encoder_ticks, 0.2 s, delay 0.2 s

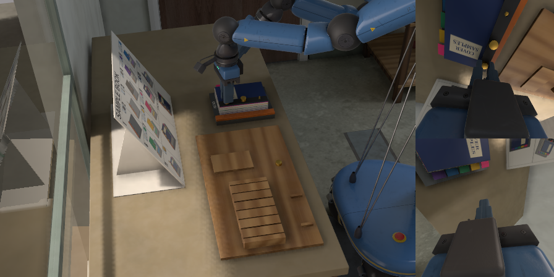R joints -5 7 110 0 -77 -86, 600 -168 110, 65 6 -76, 76 0 65, 0. L joints -19 50 44 0 -93 -151, 666 9 79, 2 0 -100, -17 99 0, 14. Torso joints 658. Base. Camera 877 1412 1109, -8 -76 -64, -99 14 -5
1988,2129,3300,2046,1173,1072,0,1827,2617,2545,2047,991,330,14,658,0,0,2048

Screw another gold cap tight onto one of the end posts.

1987,2128,3305,2045,1170,1072,0,1827,2605,2589,2045,953,343,30,658,0,0,2048
